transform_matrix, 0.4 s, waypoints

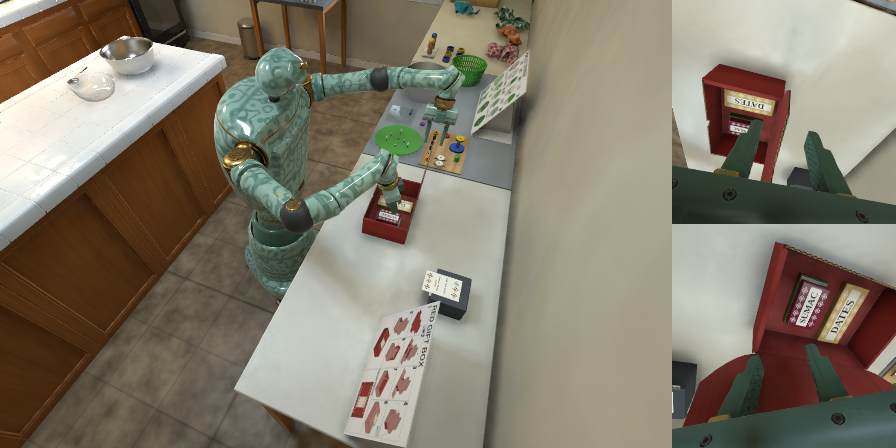R 557 -125 184, 18 21 -96, -51 86 10, 45. L 634 171 249, 0 -30 -95, 100 0 0, 45. Base. Camera 638 -900 1030, -21 58 -78, 94 33 -1
right matrix: -0.844 -0.507 0.178 0.557 -0.469 0.857 0.214 -0.125 -0.261 0.097 -0.961 0.184; gripper: 0.045
left matrix: -0.005 1.000 -0.004 0.634 0.953 0.003 -0.304 0.171 -0.304 -0.005 -0.953 0.249; gripper: 0.045
base: 0.000 0.000 0.000

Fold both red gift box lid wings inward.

right matrix: -0.511 -0.846 0.153 0.580 -0.746 0.525 0.408 -0.211 -0.426 0.095 -0.900 0.212
left matrix: -0.005 1.000 -0.004 0.634 0.953 0.003 -0.304 0.172 -0.304 -0.005 -0.953 0.248
